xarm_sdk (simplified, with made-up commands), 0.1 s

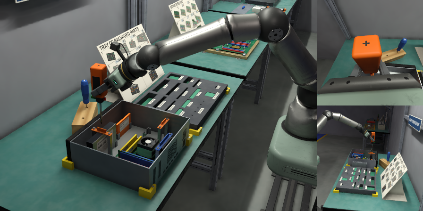R 694 389 274, 78 12 -61, 15 -99 0, 42. Base. Camera 93 1262 800, 35 -80 -49, -91 -42 3
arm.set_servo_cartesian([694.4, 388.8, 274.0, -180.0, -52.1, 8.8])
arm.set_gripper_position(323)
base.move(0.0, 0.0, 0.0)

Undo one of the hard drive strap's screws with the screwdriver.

arm.set_servo_cartesian([664.8, 389.3, 271.1, -180.1, -52.1, 8.8])
arm.set_gripper_position(245)
